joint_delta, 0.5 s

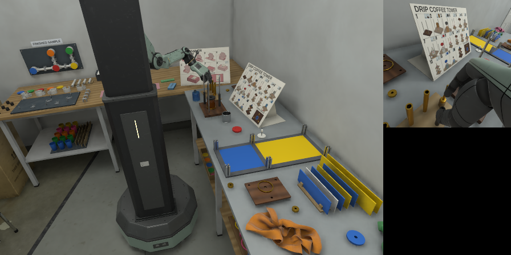R joints 41 25 63 -42 -84 121, 429 -509 140, 18 -33 -93, -88 -47 0, 16, tips 20 31 148, 20 81 150, 8 53 90, -13 48 80. Torso joints 798. Base. Camera -1309 -132 885, 83 -11 -54, -17 -98 -7

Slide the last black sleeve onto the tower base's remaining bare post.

R499504469502519521501t500501500i500500500m500499500r500501500 B500500500
